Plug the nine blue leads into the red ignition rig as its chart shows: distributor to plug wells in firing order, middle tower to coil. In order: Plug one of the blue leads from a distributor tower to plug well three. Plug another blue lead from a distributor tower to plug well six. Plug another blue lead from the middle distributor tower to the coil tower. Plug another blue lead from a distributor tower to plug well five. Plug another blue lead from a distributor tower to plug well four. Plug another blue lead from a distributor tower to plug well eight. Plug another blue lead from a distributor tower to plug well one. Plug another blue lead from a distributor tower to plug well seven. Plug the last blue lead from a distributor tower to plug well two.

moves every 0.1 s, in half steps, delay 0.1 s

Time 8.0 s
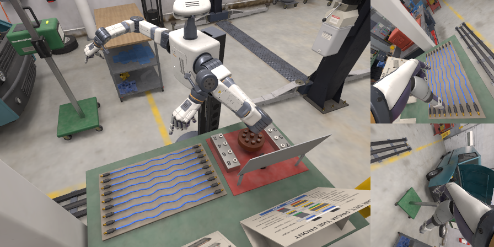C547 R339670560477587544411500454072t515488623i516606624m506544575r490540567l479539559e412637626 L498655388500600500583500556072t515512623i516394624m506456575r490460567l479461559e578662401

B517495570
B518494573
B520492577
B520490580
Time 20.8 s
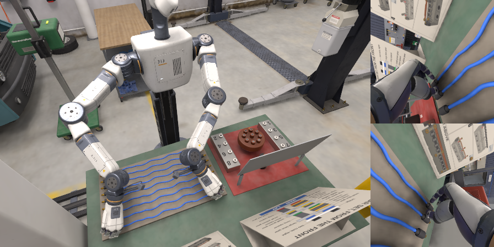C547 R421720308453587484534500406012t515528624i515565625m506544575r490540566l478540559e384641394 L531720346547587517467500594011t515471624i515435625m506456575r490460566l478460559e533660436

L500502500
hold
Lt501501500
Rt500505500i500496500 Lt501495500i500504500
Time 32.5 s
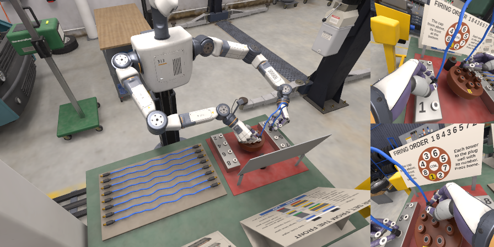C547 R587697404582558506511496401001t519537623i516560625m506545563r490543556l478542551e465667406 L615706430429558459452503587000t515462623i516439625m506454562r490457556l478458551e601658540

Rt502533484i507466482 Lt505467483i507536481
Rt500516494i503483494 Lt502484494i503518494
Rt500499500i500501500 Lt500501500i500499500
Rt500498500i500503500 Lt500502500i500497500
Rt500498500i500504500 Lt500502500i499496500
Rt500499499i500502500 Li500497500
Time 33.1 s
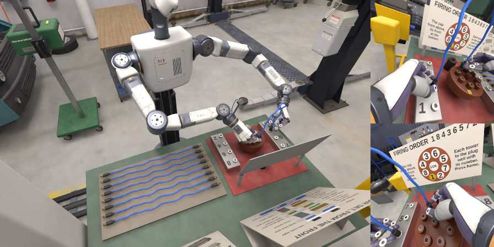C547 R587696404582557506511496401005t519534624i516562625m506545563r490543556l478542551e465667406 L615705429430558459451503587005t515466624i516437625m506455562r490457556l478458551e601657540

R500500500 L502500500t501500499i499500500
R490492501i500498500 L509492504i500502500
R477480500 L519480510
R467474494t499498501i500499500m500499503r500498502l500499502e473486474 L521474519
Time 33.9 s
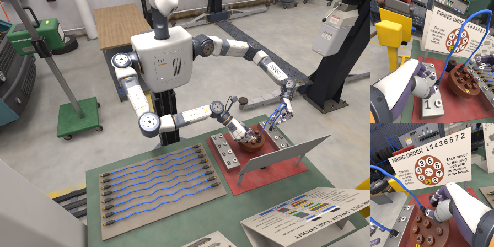C547 R577690402582557506510496401008t517531624i515563625m506544568r490541561l479540555e458665400 L619699435429557459452503588007t515469624i515437626m507456566r490459559l478460554e601654543

R412498463m500500502r500500502l500500502 L464486528501512504500t500501500m500500506r500502503e491500523
R402498457500498506500m500500502r500500502 L453486518502514501500m500500505r500501503l500501504e491500521
R400502455501498510500m500500502r500500502 L446488508505514497500i500501500l500500502e495496514
R402504455500494516500m500500502r500500502l501500502 L441488496508512492500r500500502e502482508
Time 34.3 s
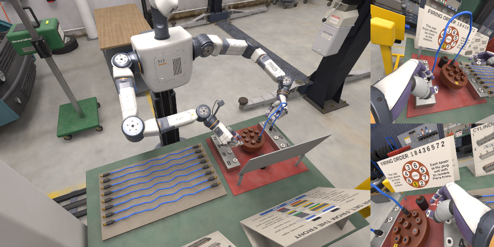C547 R560690394580560507512496401009t515530624i515564625m506543570r490541564l478540558e442663393 L611696440425557466460502591009t515470624i515435626m507457573r490461564l478461559e600653548

R404506454499494521500m500500502 L439488489509512485500m500500501r500499502e509462504
R405506452496492526500m500500502r500499501 L433488482509510479500
R406508454497492530500m500500502l500499501 L432490476510506473500
R408508455498492532500m500500502e433442488 L430492470511504470500
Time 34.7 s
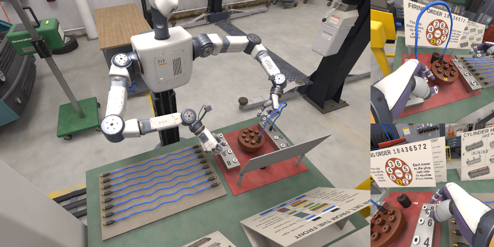C547 R539692385569571509516497401009t515530624i515564625m507543572r490540566l479540559e423656388 L598695438430567475466500594008t515470624i515436626m507457574r490460566l478461559e601646549

R415508458495494530500e442444492 L434494469511502470500
R419508457495494530500e443448496 L438492466511500470500
R419510457495494530500e449456501 L435496465511500470500
R417510457495494530500e447456503 L434496459510500468500
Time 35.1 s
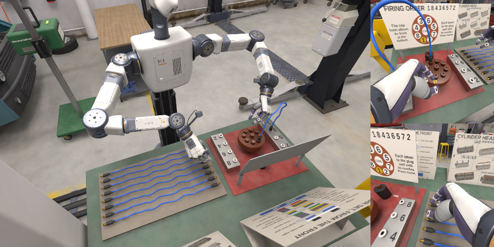C547 R521694376552585510521498402009t515530624i515564625m507543574r490540566l478539560e410645386 L585694432446582482468499595008t515470624i515436626m507457574r490460566l478461559e604640546

R412512454494494533500 L432498453510500466500
R409512451494492533500 L431498448509498465500
R409514449494492533500 L430500444512498466500
R409514449491494531500e454470512 L429500442512500466500
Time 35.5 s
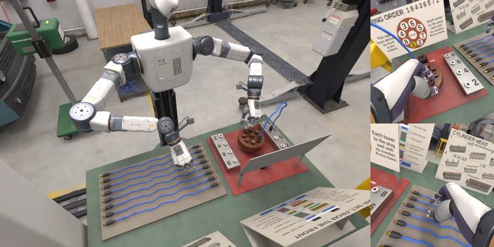C547 R502697367532594508527499404009t515530624i515564625m507543574r490540566l478539560e399637388 L572694423466593488467500595008t515470624i515436626m507457574r490460566l478461559e603658534

R409516449491494531500 L429502440512500466500e474568364
R411516451491494531500 L429504440511500464500
R411514451490494534500 L430504435511500464500
R409518451490496534500 L429510433512500466500
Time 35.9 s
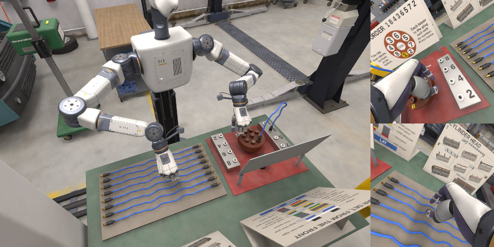C547 R483700356511599503531500405009t515530624i515564625m507543574r490540566l478539560e391632390 L558694411489599496467500595008t515470624i515436626m507457574r490460566l478461559e598673507

R410516449490496534500 L431510431512500466500
R408518447488498534500 L433512431511500464500
R412518448488498534500e483490506 L437512430511500464500
R412518448488500534500e489490505 L440516427512500466500
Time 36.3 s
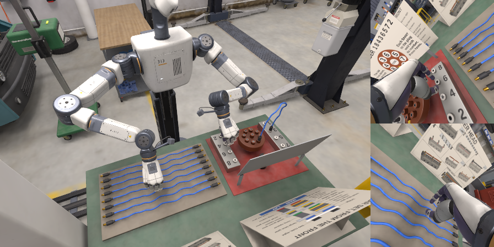C547 R463703346487599496533500406009t515530624i515564625m507543574r490540566l478539560e385630393 L545697397513599505467500594008t515470624i515436626m507457574r490460566l478461559e586676479

R414516448488500534500e491494504 L444518426510500466500
R412518446488500532500e489502505 L447522421510502468500
R411518444489500530500e487500505 L451524420509502471500
R411516444490500525500 L456526418506500476500
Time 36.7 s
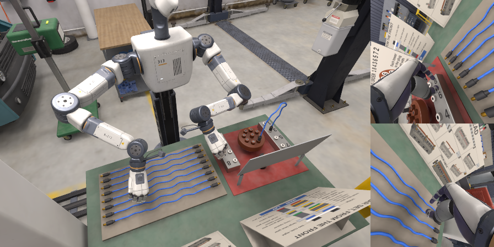C547 R445707334465593488534500406009t515530624i515564625m507543574r490540566l478539560e383629394 L535700381535593513467499595008t515470624i515436626m507457574r490460566l478461559e570673458

R413514444492500518500 L465528418505500480500
R416516447495500514500 L475532420503500487500
R425512449 L485532425500500494500e441472462
R439508456499500502500 L494532436500502498500e459464467
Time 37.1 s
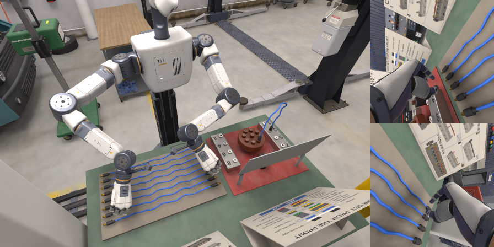C547 R427710323453587484534501406009t515530624i515564625m507543574r490540566l478539560e379630396 L528706365547587517467500594008t515470624i515436626m507457574r490460566l478461559e553668445

R452504465 L503526446e470462473
R466504474498500500500 L505522462e479472481
R482502486 L503512481499500502500
hold
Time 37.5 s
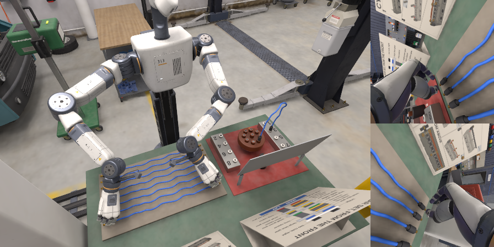C547 R418711316453587484533500406009t515530624i515564625m507543574r490540566l478539560e377631397 L528710355548586517467500595008t515470624i515436626m507457574r490460566l478461559e545661439

L502500500
hold
hold
hold
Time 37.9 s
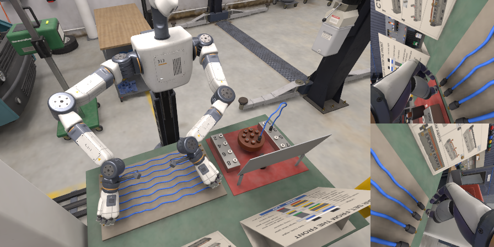C547 R417711316453587483533500406009t515530624i515564625m507543574r490540566l478539560e377631397 L529711355547587516467500595008t515470624i515436626m507457574r490460566l478461559e544660439

R502514501t500498500i500502500 L500516498t500502501i500498500e498496499
R507528502 L500530498e495494497
R507536502 L500536498t500502500e491502498
R504536499 L500536498e490510501
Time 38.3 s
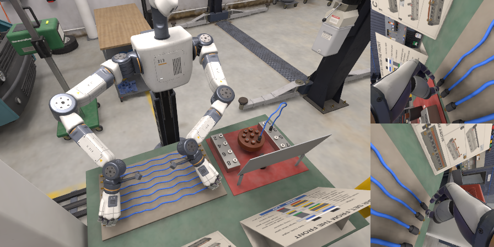C547 R418714316453587483533500406011t515528624i515565625m507543574r490540566l478539560e378632397 L529714354547587516467500595011t515471625i515435626m507457574r490460566l478461559e544660438

R500530500 L498532499
R500522500 L498522500
hold
hold
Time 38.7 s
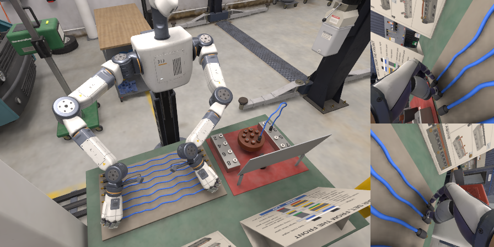C547 R418720316453587483533500406011t515528624i515565625m507543574r490540566l478539560e380635396 L528720354547587516467500595011t515472624i515435625m507457574r490460566l478461559e542662439

L502504500
hold
Li499500500
hold
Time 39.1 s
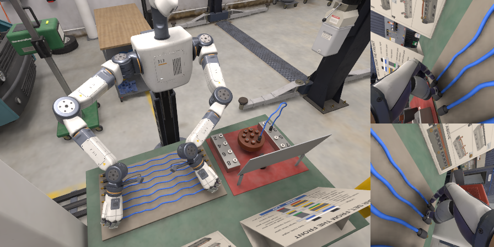C547 R418720316453587483533500406011t515528624i515565625m507543574r490540566l478539560e380635396 L528720354547587516467500595011t515472624i515435625m507457574r490460566l478461559e542662439

Rt500504500i500495500 Lt500495500i500505500
Lt500496500
Rt500504500i500495500 Li501506500
Rt500503500i501495500 Lt500496500i501507499
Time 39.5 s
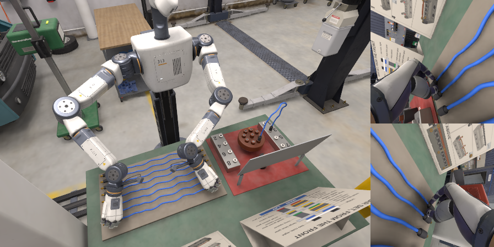C547 R418720316453587483533500406006t515531624i515561626m507543574r490540566l478539560e380635396 L528720354547587516468500595007t515469624i515436626m507457574r490460566l478461559e542662439

Rt500503500i501495500 Li501508499
Rt500499500i500498499 Lt500501500i501508499
Rt501509497i502489496m500500499r500500498l501501498 Lt500497499i501507498
Rt502519493i503481492m500500497r500500497l501500497 Lt502487496i503515494m500500498r500500498l501500498
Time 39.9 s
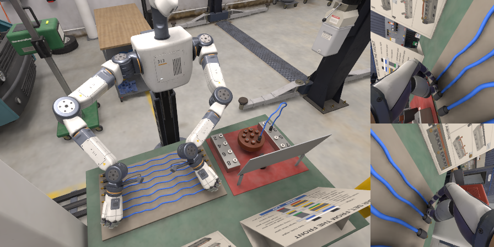C547 R418720316453587483533500406005t515531624i516559626m507543574r490540566l478539560e380635396 L528720354548587516468501595005t515468624i515439627m507457574r490460566l478461559e542662439

Rt502522492i503480492 Lt503477492i505523490m500500497r500500497
Rt501513496i502487496m500500497r500500497l501500497 Lt503475490i505525489m500500497l501500497
R500502500t501509498i502491497m500500497r500500497 Lm500500497r500500497
Rt501510497m500500497l501501497 Lt505478491i496524489m500500497r500500497l501500498
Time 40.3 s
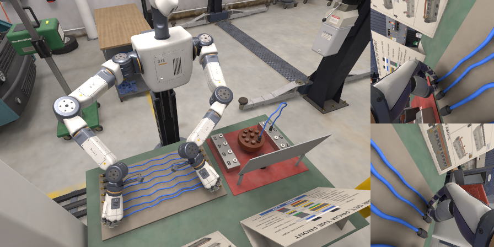C547 R419720317453587483533500406003t515533624i516558625m507544571r490540563l479539556e380635396 L529719354547587515467501594000t512464623i521441626m507457571r490460563l479461557e542662439

Rm500500497r500500497 Lt508477491m500500497l501500498
Rt501512496i501490496m500500497l500500498 Li504524489m500500497r500500497l500500498
Rt502514495i502487495m500500497r500501497l500500498
Rm500500497 Li504523490m500500497r500499497l500500498
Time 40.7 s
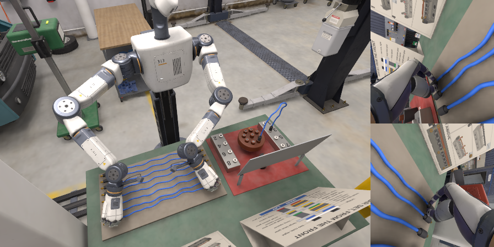C547 R418720316453587483533500406003t515533624i516558625m507544567r490540560l479540554e380635396 L529720354548586516467501594002t515466624i517442625m507456567r490460560l479461554e542662439

Rt501510498i501490497m500500497r500501498l500501498
Ri501490497r500501498 Lm500500497r500499498l500499498
R499502496t502512497i502488496m500501498l500501499
Rt502516495i503485495r500501499l500501499
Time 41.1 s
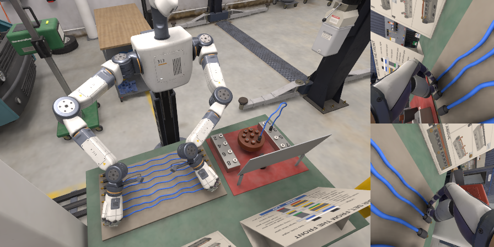C547 R418720316453587483533500406003t515533624i516558625m507544564r490541557l479541551e380635396 L528720354548587516467500595002t515466624i516442625m507456564r490459557l479460552e542662439

Rt502518493i503483493r499502499 Lm500499499r499499499l500499499
R500504498t503521492i503481492
Rt503523491i503479490
Ri503478490 Lr500498499l500499500
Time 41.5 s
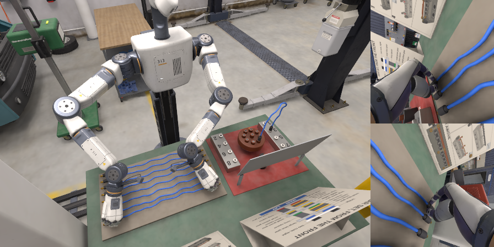C547 R418720316453587483533500406003t515533624i517558625m507545563r490543556l478541551e380635396 L528720354547587516467500595002t515466624i516442625m507455563r490458556l478459551e542662439

R502494500t503523491 L500494500
R504478501e500484498 L500476500
R507452504501500498500 L507450504499500504500t504478491i503520492
R516428514504500493500t506523491i500477489 L518426514496500509500t503486495i502512496m500499499e558466502
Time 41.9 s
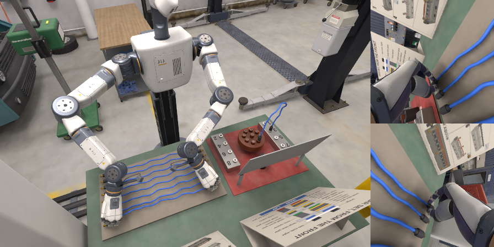C547 R418717316453587483533500406002t514534623i521558625m507545563r490543556l478541551e379634396 L528717354547587516467500595003t516466624i516442625m507455563r490457556l478458551e543661439

R527420526506500484500t506516495i498484493 L529420526494500518500t502488496i502511497e584466514
R537430532510500473500t506513496i499487495 L537432532492500527500t501486495i502514495
R539450533512500466500t504511497i501490497 L542450535490500534500t501483494i503518493
R541462531513500464500t502514495i502488495 L539462531489498536500t501481493i504520492
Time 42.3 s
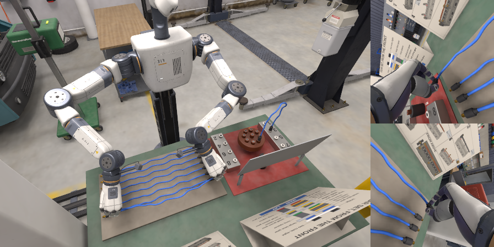C547 R425703321466593488533500406003t518533624i516558625m507545563r490543556l478541551e374628399 L534703359534593512468500595003t518465624i515440626m507454562r490457556l478458551e558656442

R543470530513500464500t500512496i502489496 L537470530489498538500t501479492i504522491
R546474534513500464500t500511496i502489496 L533474531489500538500t500481493i503520492
R549474537513500464500t499509497i501490497 L533474533487500536500t499489496i501513495l500500499
R556476539513500464500 L533476533487500536500t499490497i502511496
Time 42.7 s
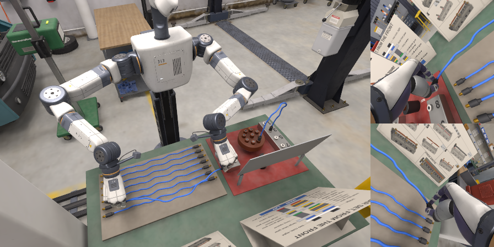C547 R435697328490599496533500406003t518533624i516559625m507545563r490543556l478541551e369627403 L540697365509600503467500595003t517465624i516441626m507454562r490457556l478458551e574659453

R560480540513500464500 L533478533489500538500l501500500e558512566
R562482542513500464500 L533482533489500538500e555512569
R567484545513500464500e495496505 L533484533489498536500
R572484546513500464500 L531486533489494536500t500487496i502512496
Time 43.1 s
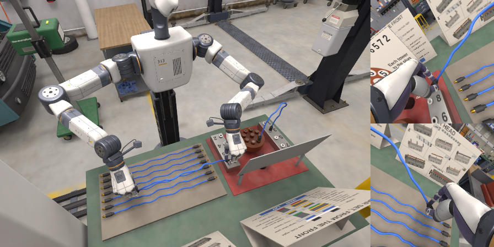C547 R448693337516599506533500406003t517533624i516559625m507545563r490543556l478541551e366628405 L546692372483598494467500594004t516466624i516441625m507454562r490457556l478458551e586662466

R574486547511500464500 L527486534488488534500t500489497i501511497
R572490546512498466500 L525490533488484532500i502511497
R569494544512498468500 L522492529487480530500
R566494541511500472500 L519494526489476528500
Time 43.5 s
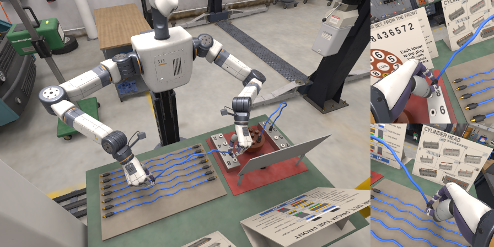C547 R464690347539591514534500406003t517534624i516559625m507545563r490543556l478541551e366628405 L551689378462591483459500591004t516466624i516441626m507454562r490457556l478458551e593666480

R566496539510500473500 L517494527488474524500
R563496536508500475500 L515496525487472522500
R561498536508500475500e515510488 L512498524487472520500
R561498536509500477500t499509497i502489496 L512498522487470520500
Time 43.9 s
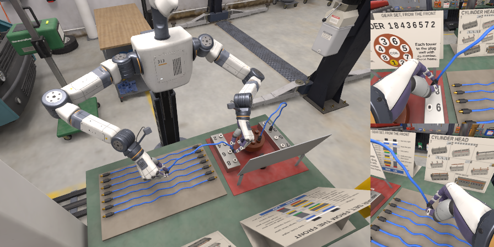C547 R477688355555581520533500406003t517534624i516559625m507545563r490543556l478541551e369631403 L554688383452581467442500582004t516466624i516441626m507454562r490457556l478458551e596670491

R561502536509500477500 L510498522484470519500
R560502534507502478500 L509502520484470517500
R562502534507502478500 L507502521486470516500
R565502535507500480500 L507500521485468514500
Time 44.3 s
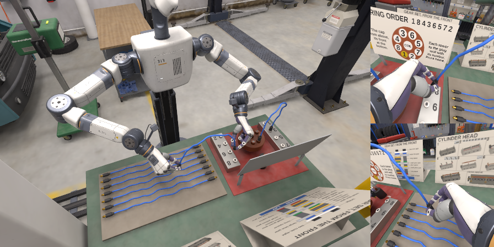C547 R490688362567571523533500406004t516533624i516558625m507545563r490543556l478541551e373636400 L556687386452571448426499568004t516466624i516441626m507454562r490457556l478458551e595676500

R565502537507500480500 L508500523485466512500e481534530
R565504537506502482500 L510500522484466510500t501488496i502512496
R565506535504502484500 L512500522485466508500t501485494i502515494
R567508535505500486500e543552489 L512500522487464507500t501488496i502512496
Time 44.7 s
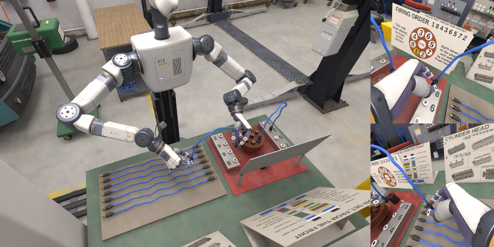C547 R504688370576560526532500405004t516533624i516558625m507545563r490543556l478541551e379646398 L558687390460560431413499549004t516466624i516441626m507454562r490457556l478458551e591682507

R564508533503500489500e545548491 L514500523491464504500t501485495i502515494
R562508534502502491500e546546492 L516498523492462502500t502483494i503517493
R560510534502502493500e548548496 L520498522494462501500t502480493i503520492
R556510533e548542496 L520498522498462500500t502478491i504522491
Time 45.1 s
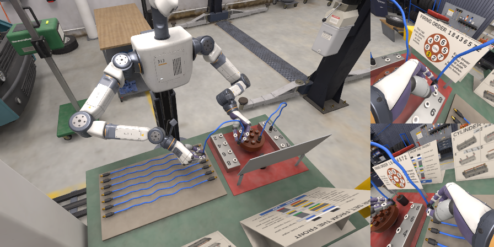C547 R517690377580554527532500405004t516533624i516558625m507545563r490543556l478541551e388656396 L562686394478554419403499525003t516466624i516441625m507454562r490457556l478458551e584690509

R553510530 L522498521500462500500t502476490i504524490
R553510528 L521500519502460500500
R550510526499502502500 L523500517502460500500i504524489e469518469
R548510525 L520500515501462498500t503477491e473514466
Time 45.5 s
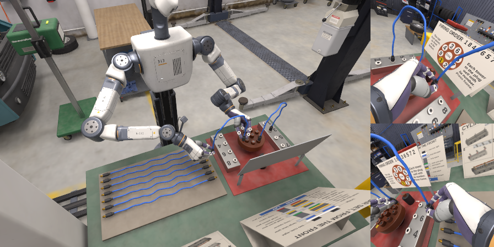C547 R528692383581553527532500405004t516533624i516558625m507545563r490543556l478541551e398664395 L567686399501554416400498498002t514465623i519441626m507454562r490457556l478458551e577696505

R550510524 L520498515501462498500e472512464
R552512526 L520498513502462500500e472512462
R559510528499502502500 L528498511502462500500t506477490e470512464
R568510532 L534498512502466500500t505480492i503521491e464516472
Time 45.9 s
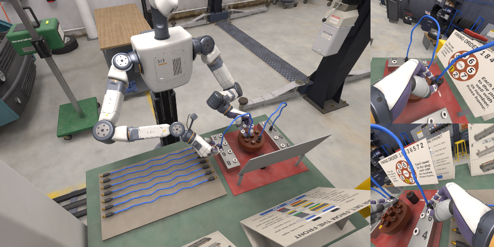C547 R539694388580554526531500405004t516533624i516558625m507545563r490543556l478541551e408669395 L573685402523554419404499472002t514465624i516441626m507454562r490457556l478458551e572698499

R566508531 L537498509502474500500t505482494i503518493e464518487
R550508524 L536504505t503489497i502511497e476514502
R529512515 L527514501t502490497i502510497
R512524505 L512526499t501489496
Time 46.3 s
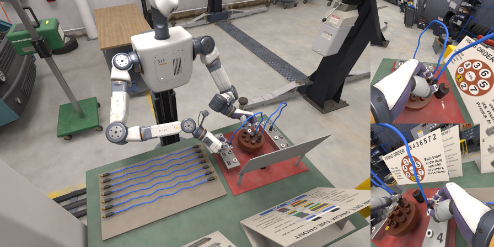C547 R550696394580555525530500405004t516533624i516558625m507545563r490543556l478541551e421673396 L580686404535555424409500458003t517466624i516441626m507454562r490457556l478458551e566701495

R502524501 L502524500t500490497i502512496
L498514500
hold
R500500500
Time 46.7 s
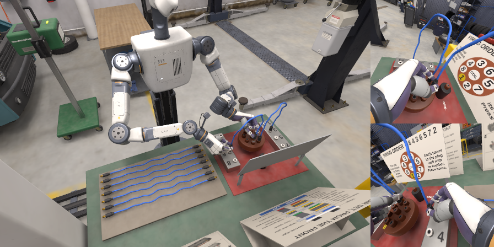C547 R551699394580555525530500405004t516533624i516558625m507545563r490543556l478541551e423676398 L581690404535555424409500458004t517466624i516441626m507454562r490457556l478458551e565702498

L500500500
R500500500500500502500
hold
hold
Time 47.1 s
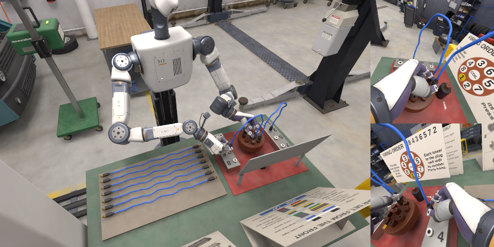C547 R551699394579555525530500405004t516533624i516558625m507545563r490543556l478541551e423676398 L581690404535555424409500458004t517466624i516441626m507454562r490457556l478458551e565702498

hold
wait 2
R498504499496500499500 L500506500500500494500t499489496
R498508499491500498500 L498512500499500488500
R500512500 L498514500499500490500
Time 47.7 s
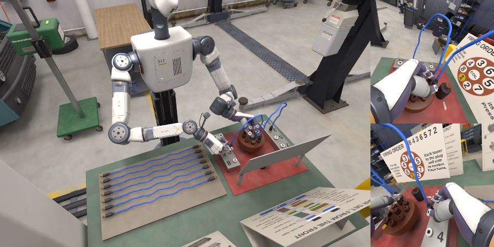C547 R551700394580555524530498405004t516533624i516558625m507545563r490543556l478541551e423676398 L581690404537554424409502458003t516466624i516441626m507454562r490457556l478458551e565702498

R500510500 L500512500
R500512500 L500512500
R500512500 L500512500
L500508500
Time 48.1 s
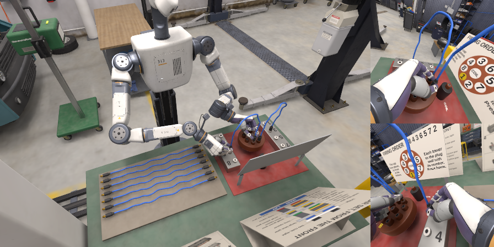C547 R551702394580556523530496405004t516533624i516558625m507545563r490543556l478541551e422678399 L581693404538553424409505458003t515466624i516441626m507454562r490457556l478458551e565703500

R500504500
Lt501488496i502513495
Lt501486495i502515494
Rt501513496i502488496 Lt502483494i503518493
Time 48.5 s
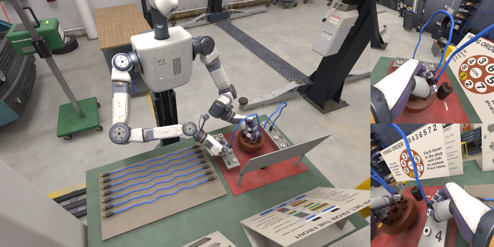C547 R551703394580555523530496405004t516533624i516558625m507545563r490543556l478541551e423678400 L581693404538553424409505458003t515466624i516441626m507454562r490457556l478458551e565703501

Rt501516495i502486495 Lt502481493i503520492
Rt501517494i503484494 Lt502479492i503522491
Rt501519493i503481492 Lt501482493i502519492
Rt501521492i503479491 Lt502479492i504522491
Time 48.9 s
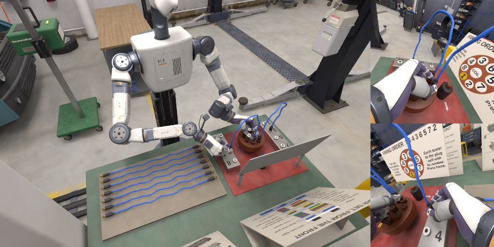C547 R551703394580555523530496405003t516534623i517558625m507545563r490543556l478541551e422678400 L581693404538553424409505458003t516465623i516441625m507454562r490457556l478458551e565703501

Rt501518494i503482493 Lt502478491i504523490
Rt501520493i504480492 Lt502477491i505524489
R500506500498500500500t503529487i506471485 L502502500505500503500t503471487i504530485m500501501
R502514501497500503500t503533483i505467481e504500499 L503504497514500507500t504465482i505536479
